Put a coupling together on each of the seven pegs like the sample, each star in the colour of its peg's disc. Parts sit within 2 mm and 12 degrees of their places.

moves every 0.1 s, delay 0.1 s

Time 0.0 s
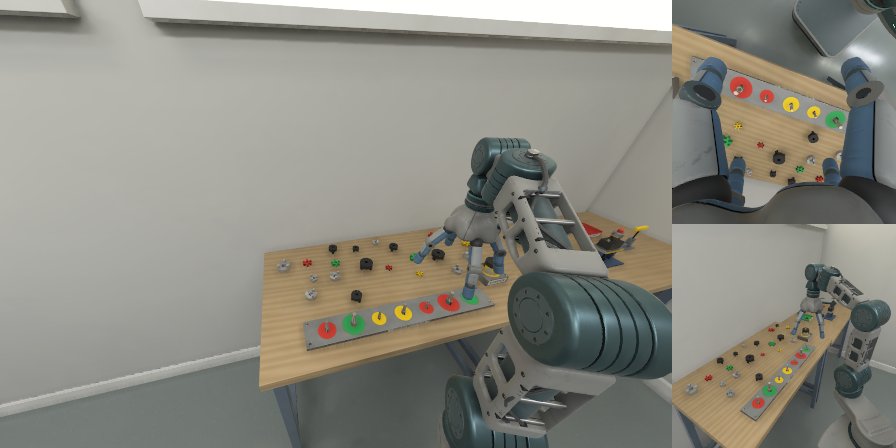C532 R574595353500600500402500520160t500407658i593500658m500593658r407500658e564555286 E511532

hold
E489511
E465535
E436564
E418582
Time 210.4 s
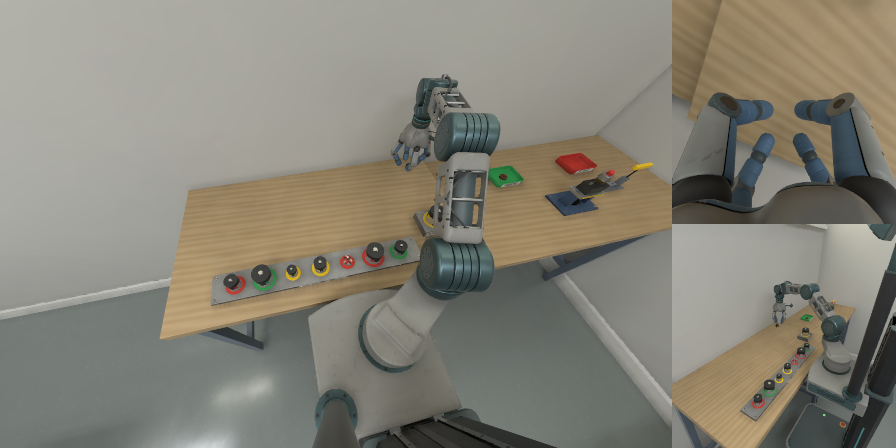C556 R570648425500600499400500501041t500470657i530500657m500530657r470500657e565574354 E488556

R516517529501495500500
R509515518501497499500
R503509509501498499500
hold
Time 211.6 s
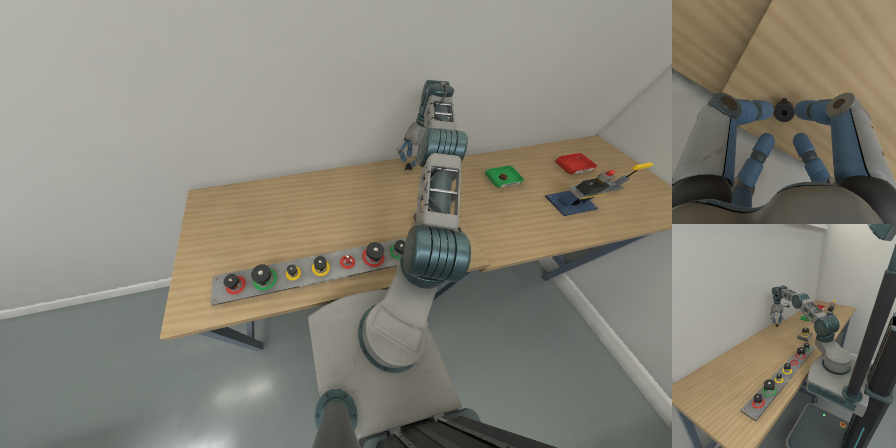C556 R579657438500600500400500492041t500470657i530500657m500530657r470500657e565591367 E488556

R499516500
R500513500t500505500i495500500m500496500r505500500
R500510500
R500506500t500505500i495500500
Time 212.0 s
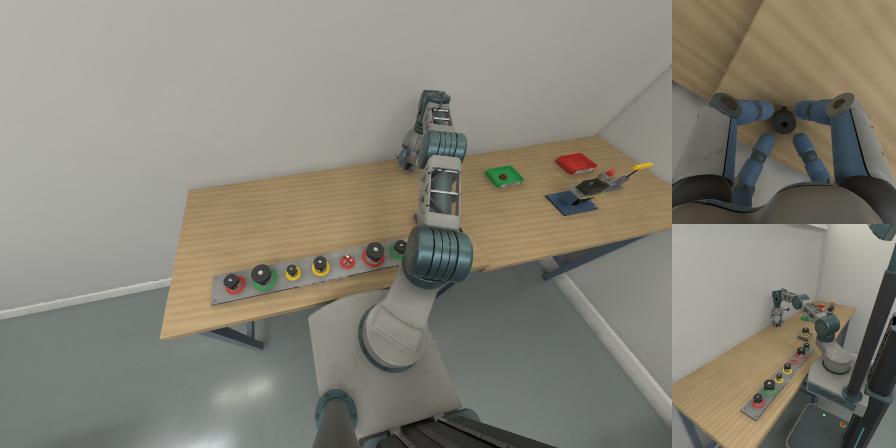C556 R578664438500600500400500492039t500471657i529500657m500529657r471500657e566593367 E488556

R500503500t500504500i496500500m500496500r504500500
Rt500502499i497500499m500498499r503500499
Rt500505498i492500497m500493497r508500497
Rt500502499i498500499m500499499r502500499
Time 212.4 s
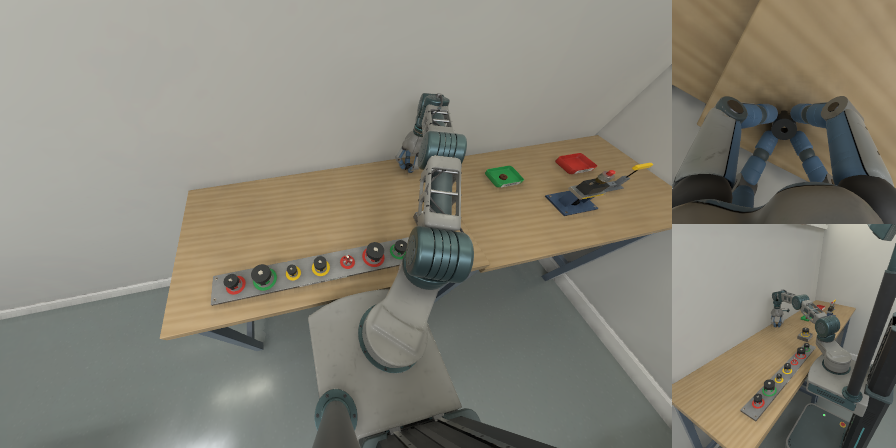C556 R579666438500600500400500492029t500476657i524500657m500524657r476500657e566593367 E488556

Rt500505498i493500497m500494498r507500497
Rt500508497i488500495m500489496r512500495
Ri486500494m500487495r514500494
Rr513500494
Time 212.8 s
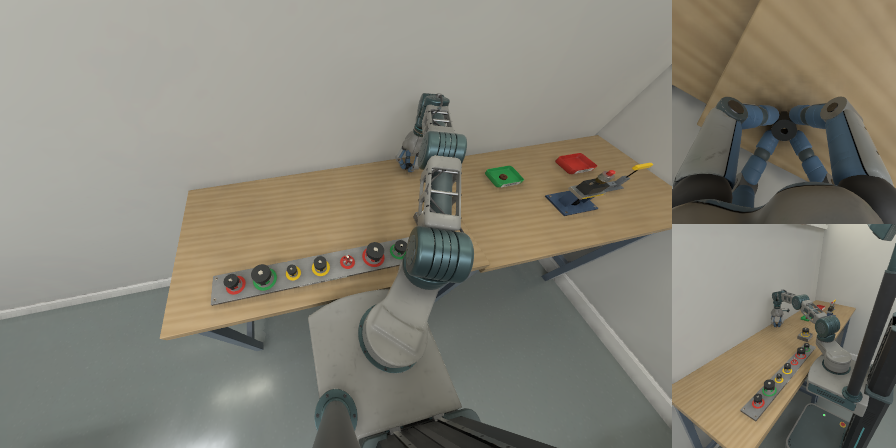C556 R579666438500600500400500492025t500479656i522500656m500522656r478500656e566593367 E488556

hold
hold
R500496500
R499491499
R497485495500501500500e502492494
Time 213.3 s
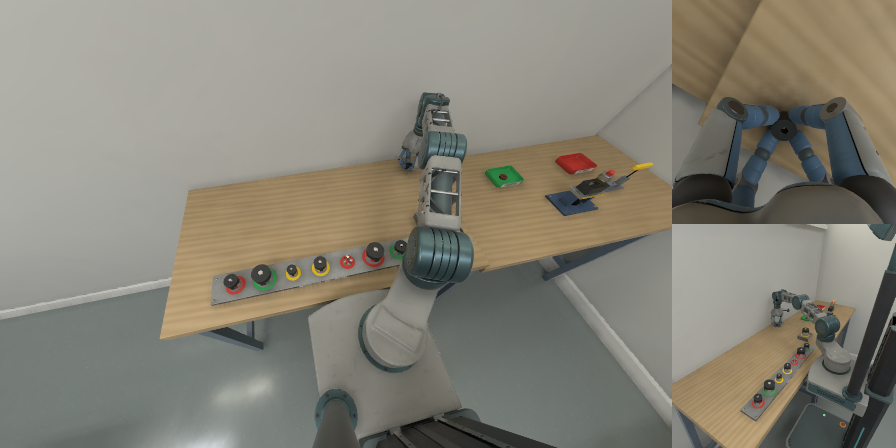C556 R579665438500600500400500493024t500479656i521500656m500522656r478500656e566593367 E488556

R493480488500502500500
R487470478500504500500
R480464468500505500500
R473472457500507500500
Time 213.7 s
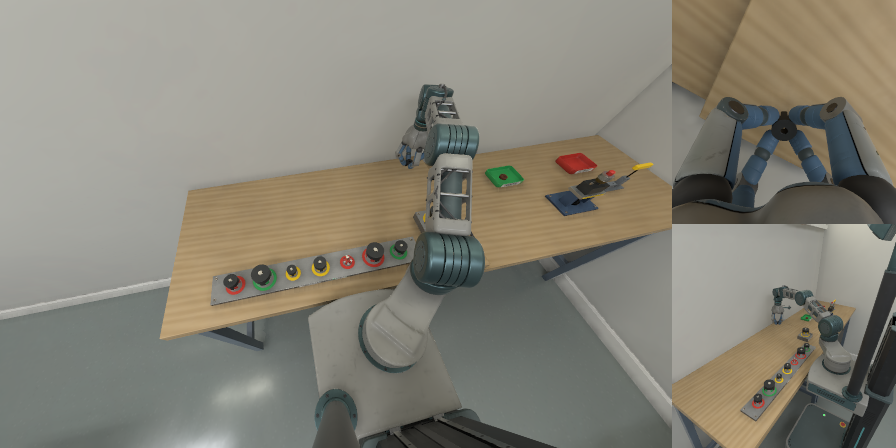C556 R574655431500600500400500497024t500479656i521500656m500522656r478500656e566585361 E488556

R469485449499508500500
R466494446499509501500
R465498446499509501500
R466500445499509501500
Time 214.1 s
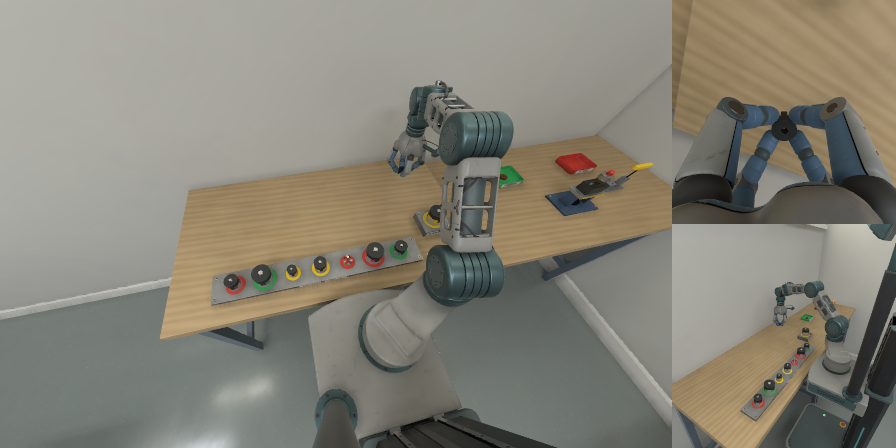C556 R563649413501600501400501507024t500479656i521500656m500522656r478500656e564566343 E488556

R466500445499509501500
R466500446499509501500
R466500446499509500500
R466500446499509500500
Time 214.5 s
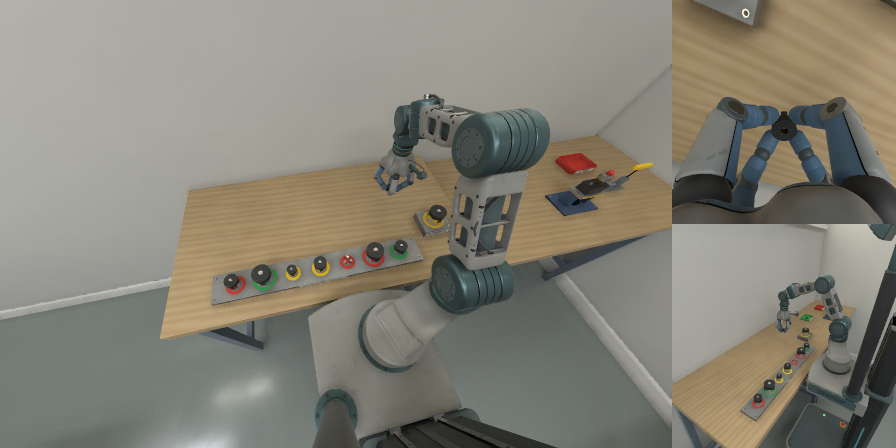C556 R547649387500600501402500522024t500479656i521500656m500522656r478500656e561556324 E488556

R465500445499509501500
R465500446499509501500
R466500446499509501500
R465500446499509500500
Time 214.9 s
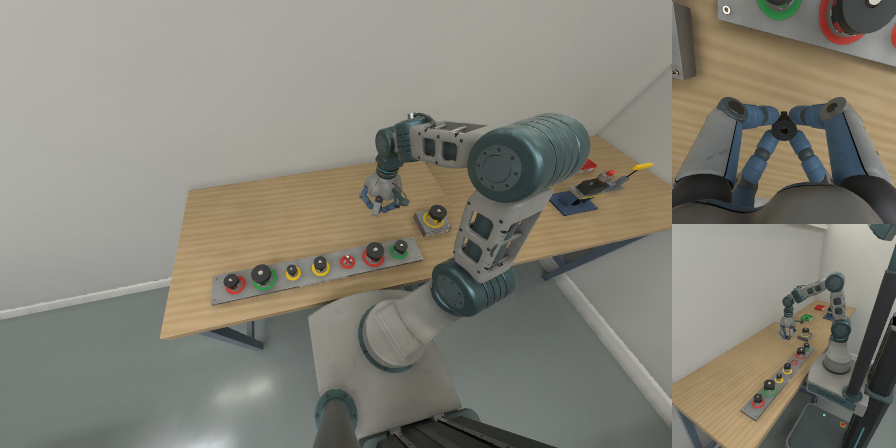C556 R532649364500600501406500535024t500479656i521500656m500522656r478500656e560549308 E488556

R465500446499509500500
R465500446498509501500e503498479
R467500447498508501500e502500483
R471502453499507501500
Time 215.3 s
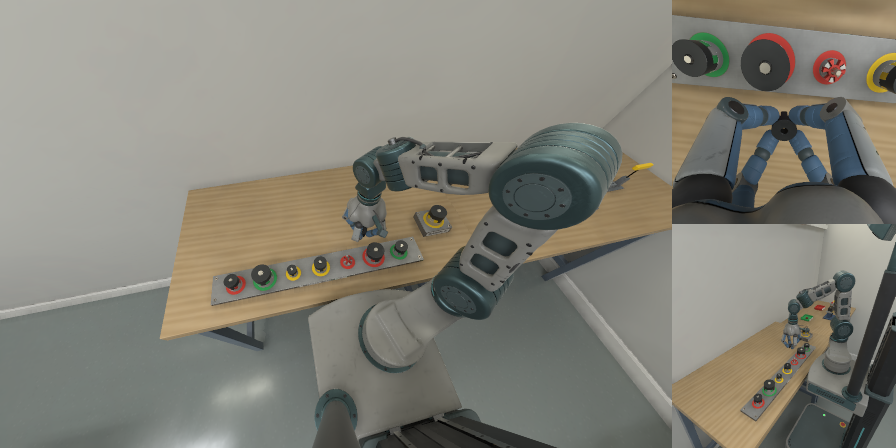C556 R518649341500600501412500547024t500479656i521500656m500522656r478500656e562547297 E488556

R475505462499506500500
R482509474499505500500
R489510483
R495507492499501501500
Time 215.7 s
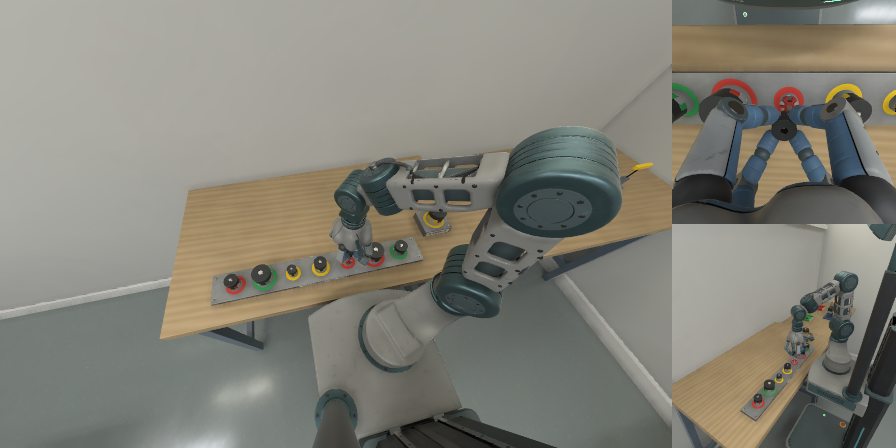C556 R509652327501600501416500554024t500479656i521500656m500522656r478500656e561547295 E488556

R498503498
hold
hold
R500505500
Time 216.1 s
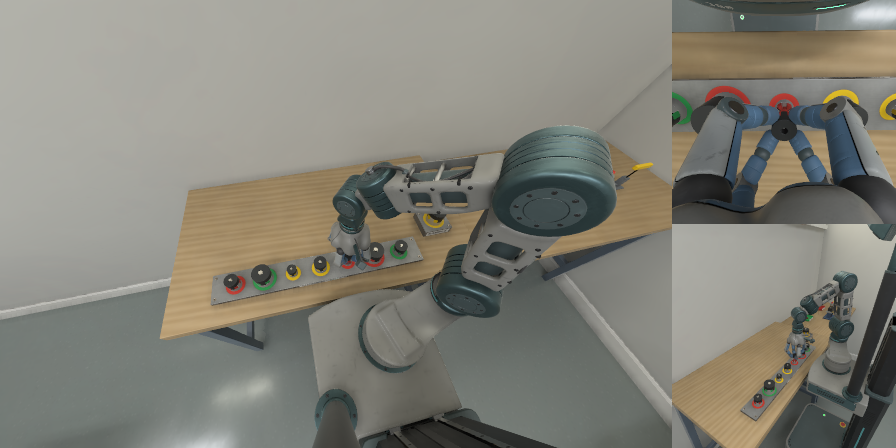C556 R508653325500600500416500555024t500479656i521500656m500522656r478500656e560547295 E488556

R500510500
R500511500
R500508500
R500507500
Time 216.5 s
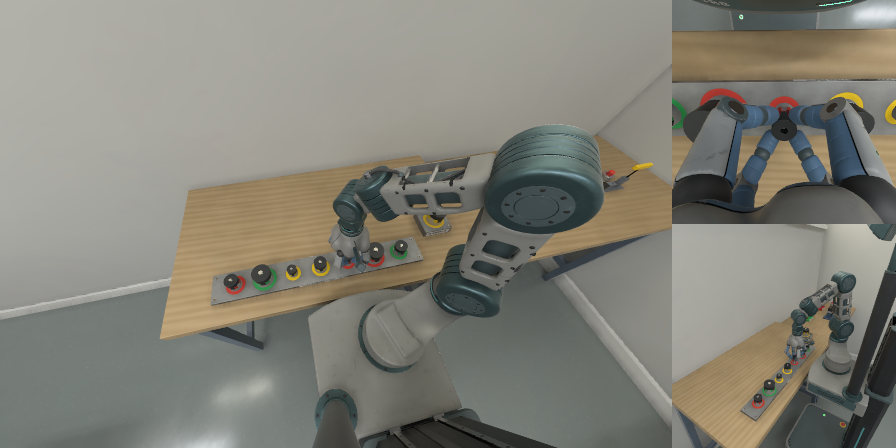C556 R508657325500600500416500555024t500479656i521500656m500522656r478500656e558547296 E488556

R500506500
R500507500
R500507500
hold
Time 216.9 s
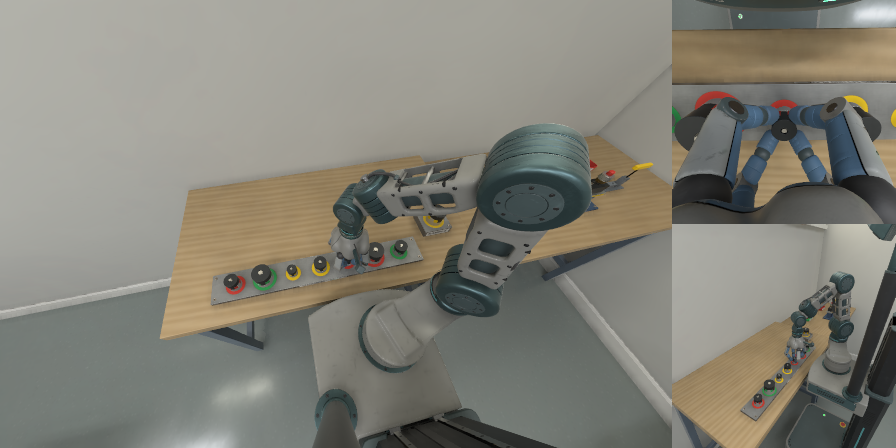C556 R508659325500600500416500555024t500479656i521500656m500522656r478500656e556548297 E488556

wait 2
Rt500506498i491500496m500491496r509500496
Rt500502499i497500499m500497499r503500499
Rt500499500i501500500m500501500r499500500
Rt500497500i503500500m500503500r497500500
R500499500t500495500i505500500m500505500r495500500
R500497500t500500499i500500499m500500499r500500499
R501490501t500493500i507500500m500507500r493500500
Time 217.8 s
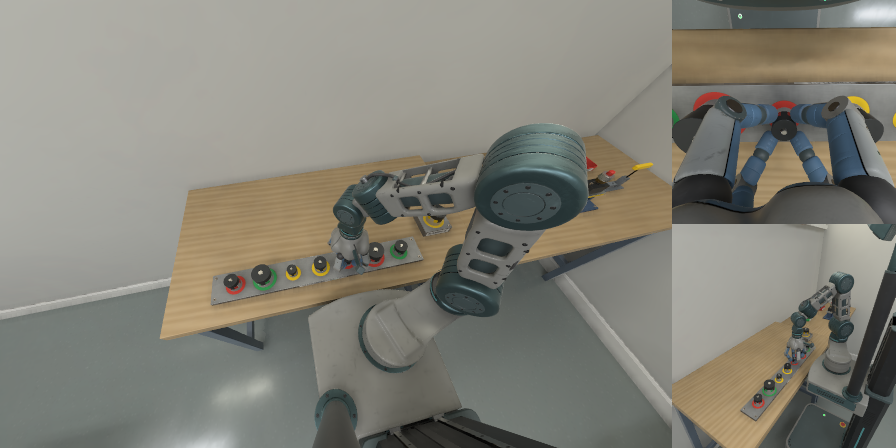C556 R508660325500600500416500555030t500476656i525500657m500525656r475500656e556548298 E488556

R504480501t500481501i519500501m500519501r481500501
R513465503t500479501i521500501m500520501r480500501
R522453505r485500501
R531448507m500507500
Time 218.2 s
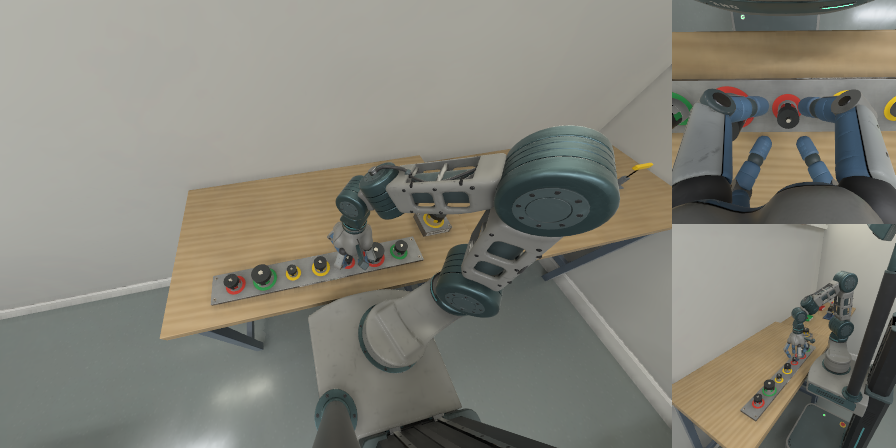C556 R511651326500600500416499554062t500459657i540500657m500540657r460500657e563546294 E488556

R534450508
R527460506
R518473503
R508487502
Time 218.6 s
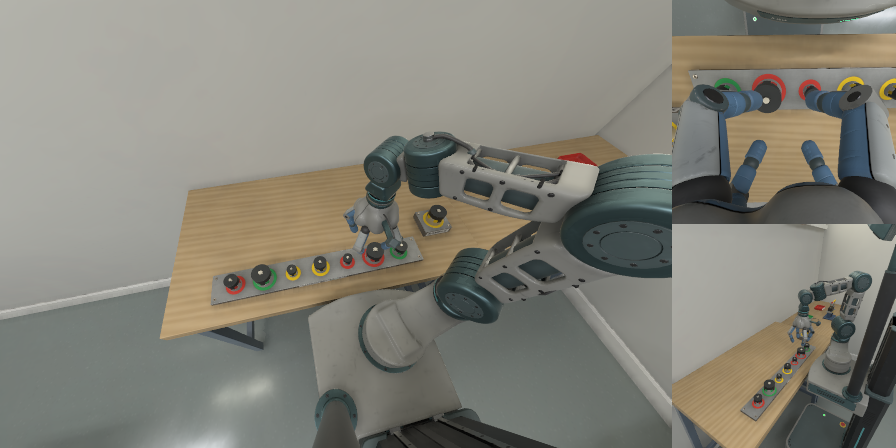C556 R523631329499600501416499554074t500453657i547500657m500546657r454500658e576547282 E488556

R503496501
hold
hold
hold
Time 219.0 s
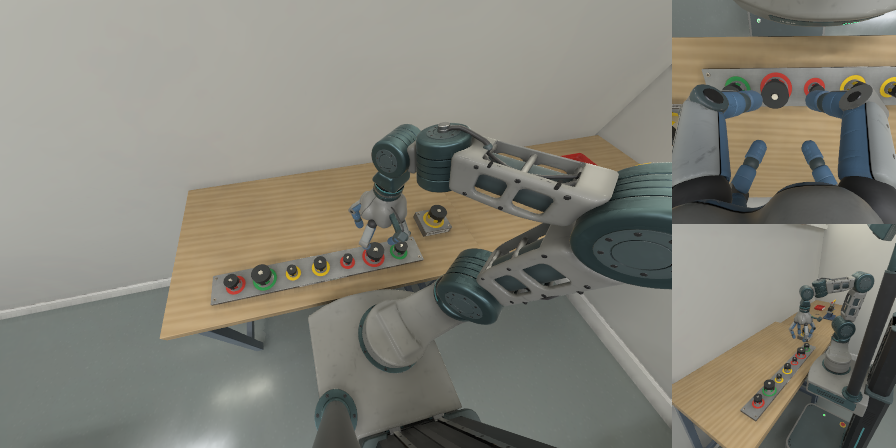C556 R526628329500600500416500555074t500453657i547500657m500547657r454500658e577547281 E488556

hold
hold
hold
hold
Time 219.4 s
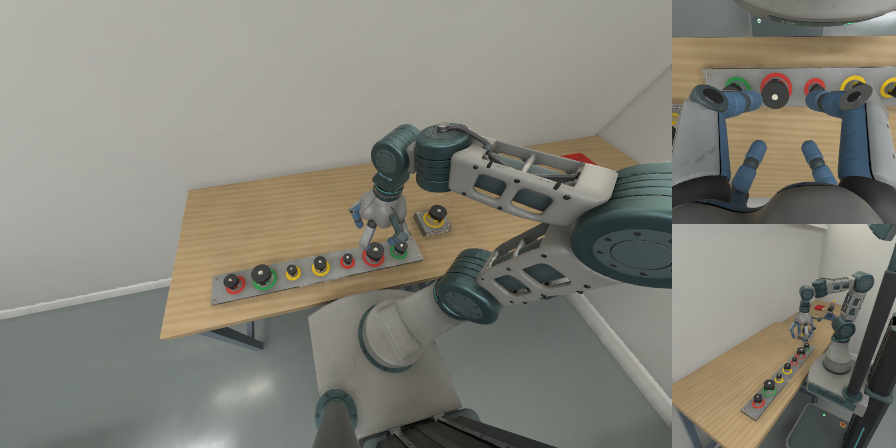C556 R526628329500600500416500554074t500453657i547500657m500547657r454500658e577547281 E488556

hold
hold
hold
hold
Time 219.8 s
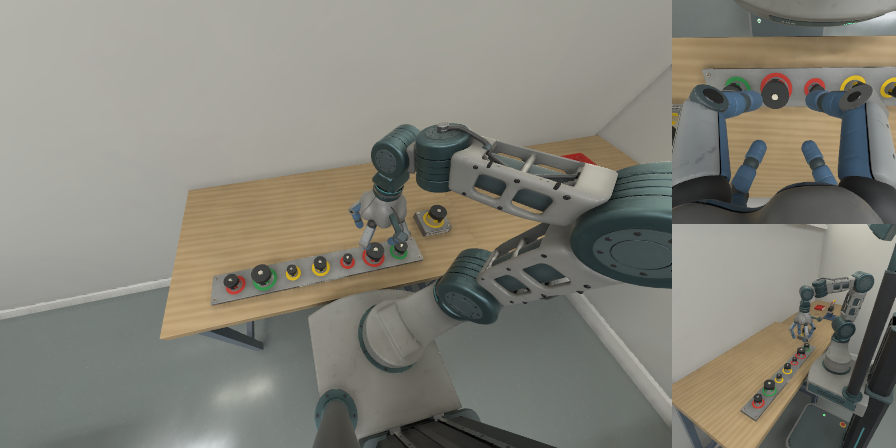C556 R526628329500600500416500554074t500453657i547500657m500547657r454500658e577547281 E488556

done
